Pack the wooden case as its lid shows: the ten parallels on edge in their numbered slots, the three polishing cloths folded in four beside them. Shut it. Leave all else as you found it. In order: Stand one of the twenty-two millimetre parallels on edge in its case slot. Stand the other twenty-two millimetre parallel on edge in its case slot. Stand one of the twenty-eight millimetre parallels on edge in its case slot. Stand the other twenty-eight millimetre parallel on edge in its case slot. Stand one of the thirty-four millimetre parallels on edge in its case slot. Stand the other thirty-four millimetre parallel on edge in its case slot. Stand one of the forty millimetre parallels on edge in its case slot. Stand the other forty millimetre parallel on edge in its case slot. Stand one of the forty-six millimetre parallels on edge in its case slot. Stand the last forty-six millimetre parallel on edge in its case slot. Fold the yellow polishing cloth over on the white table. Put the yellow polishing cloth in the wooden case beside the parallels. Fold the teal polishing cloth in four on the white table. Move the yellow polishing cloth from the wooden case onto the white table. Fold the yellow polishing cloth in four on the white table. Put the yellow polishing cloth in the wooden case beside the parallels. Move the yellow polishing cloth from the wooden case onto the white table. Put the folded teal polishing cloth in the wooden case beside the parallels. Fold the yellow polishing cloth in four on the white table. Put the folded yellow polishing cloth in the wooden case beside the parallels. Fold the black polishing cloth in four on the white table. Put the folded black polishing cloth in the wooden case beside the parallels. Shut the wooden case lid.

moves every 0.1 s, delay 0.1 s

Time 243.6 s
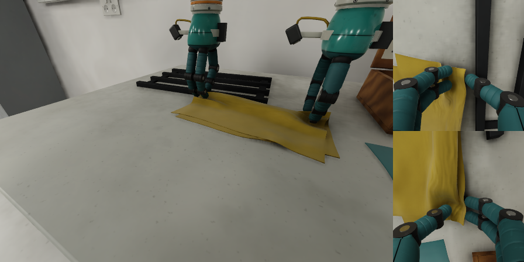C532 R556530318500600500551500586017t500482646i512517647m488516646e595462256 L504530344500600500551500586017t500518645i512484647m488484646e442436323 E528532

Rm500499500
hold
Lt500495499i500504499m500504499
Lt500492497i500506498m500507498
Lt500492497i500506498
Lt500503501i500497501m500497501
R500499500t500499500i500501500m500501500 L500499500i500496502m500495502
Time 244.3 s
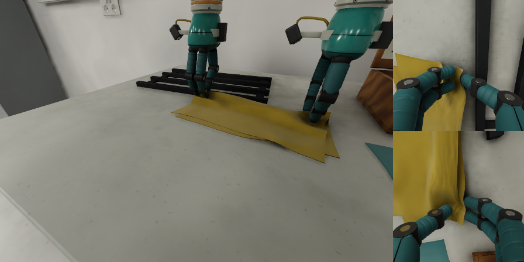C532 R556530318500600500551500586016t500483645i512516647m488516646e595462256 L504530344500600500551500586005t500511643i512489645m488489645e442436323 E528532

R500497500t500497500i500503500m500503500 L500496500t500510503i500492502m500492502
R500493500t500499500i500501500m500501500 L500493500t500504501i500498501m500498501
R500490499t500494500i500506500m500506500 L500490500t500508500i500492500m500492500
R500487499t500498500i500502500m500502500 L499487499t500503500i500497500m500497500
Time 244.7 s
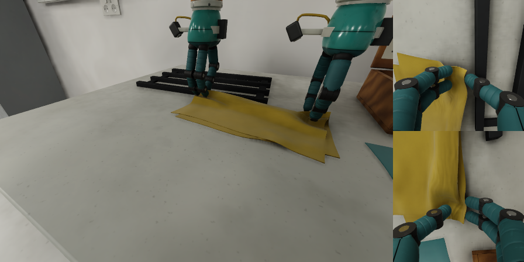C532 R555529318500600500551500586020t500481646i512518647m488518646e595461256 L504529344500600500551500586018t500518646i512483647m488483647e442435323 E528532

R499484498t500494500i500506500m500506500 L497484498t500506500i500493500m500493500
R497481496t500499500i500501500m500501500 L496481497t500501500i500499500m500499500
R495479495t500496500i500505500m500505500 L494478496t500504500i500496500m500496500
R495478494t500499500i500501500m500501500e500485498 L493477494t500501500i500499500m500499500e489486493
